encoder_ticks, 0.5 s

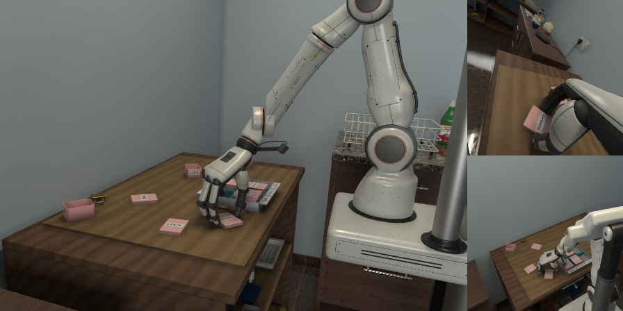R joints 6 9 138 60 39 -131, 474 83 34, 0 0 -100, 59 80 0, 56, tips 21 23 177, 34 100 178, 9 100 178, -14 57 90, -30 56 81. Torso joints 502. Base. Camera 153 1012 459, 30 -92 -25, -95 -32 4
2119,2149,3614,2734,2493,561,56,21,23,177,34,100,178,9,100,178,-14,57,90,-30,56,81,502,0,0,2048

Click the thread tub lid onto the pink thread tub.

2206,2064,3582,2562,2577,687,41,21,29,176,33,97,178,9,98,177,-14,58,86,-30,57,79,502,0,0,2048
